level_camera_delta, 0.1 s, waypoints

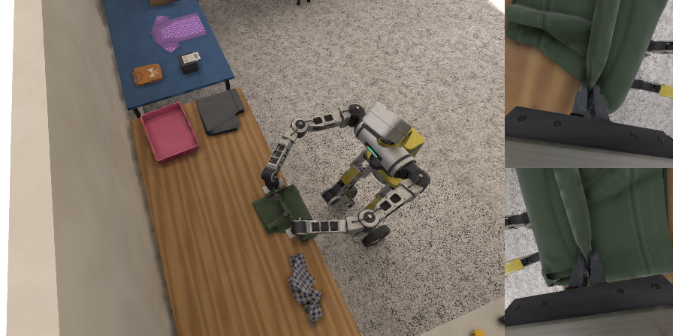R 49 1572 774, 22 97 -13, -90 15 -40, 7. L 130 1572 597, 2 96 29, 90 -15 41, 7. Base. Camera 2393, -5 85 52, 100 5 0

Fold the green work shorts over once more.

R501499500500500500534 L501499500500500500537 B500500500
